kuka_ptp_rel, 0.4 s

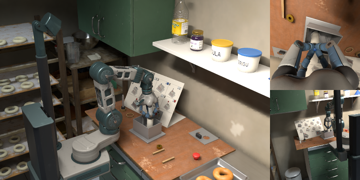R joints -12 10 -15 130 -1 57 -63, 501 50 151, 14 1 -99, 39 92 7, 10, tips 0 -14 156, 14 0 156, 0 15 156, -15 0 156. Torso joints 595. Base. Camera -459 -1307 1117, 48 76 -43, 85 -53 0

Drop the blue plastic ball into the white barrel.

GRIP(12.1)
SET_thumb({thumb_x 0.0, thumb_y -12.3, thumb_z 5.3})
SET_index({index_x 19.3, index_y 0.0, index_z 10.2})
SET_middle({middle_x 0.0, middle_y 19.2, middle_z 10.1})
SET_ring({ring_x -19.1, ring_y 0.0, ring_z 9.2})
